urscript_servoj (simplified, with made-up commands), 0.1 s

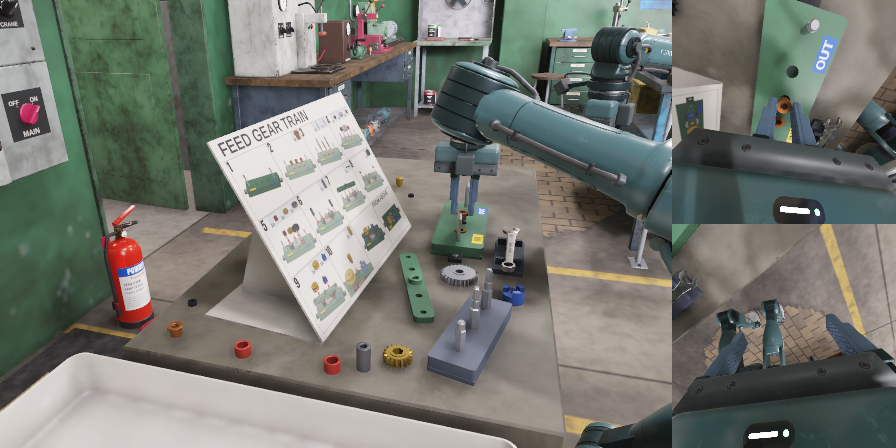R joints 122 73 -99 137 -67 98 -115, 288 -260 988, 0 0 -100, 0 -100 0, 110. L joints 104 -6 -105 67 -70 81 0, 471 -94 913, 0 0 -100, -94 -35 0, 20. Torso joints 315. Base. Camera 93 777 1274, 57 -72 -39, -79 -61 -2
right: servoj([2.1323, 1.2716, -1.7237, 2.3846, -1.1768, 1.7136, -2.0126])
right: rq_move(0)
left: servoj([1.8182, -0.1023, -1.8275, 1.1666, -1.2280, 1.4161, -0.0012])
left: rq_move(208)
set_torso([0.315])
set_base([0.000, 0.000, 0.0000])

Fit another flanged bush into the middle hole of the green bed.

left: servoj([1.8144, -0.0998, -1.8308, 1.1740, -1.2315, 1.4101, 0.0030])
left: rq_move(255)
